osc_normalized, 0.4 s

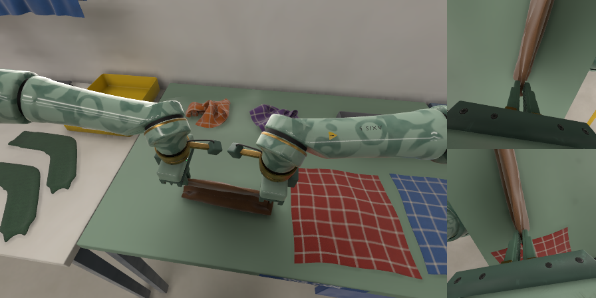R 407 -57 961, 14 -2 -99, 99 -5 14, 7. L 423 152 954, 13 0 -99, -99 6 -13, 8. Base. Head 8 48. Camera 132 11 1409, 66 9 -74, 14 -99 0

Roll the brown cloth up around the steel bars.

[-0.157, 0.013, -0.131, -0.014, -0.093, -0.002, 0.91, -0.151, 0.011, -0.119, 0.006, -0.096, 0.003, 0.85, 0.000, 0.000, 0.000, 0.000, 0.000]
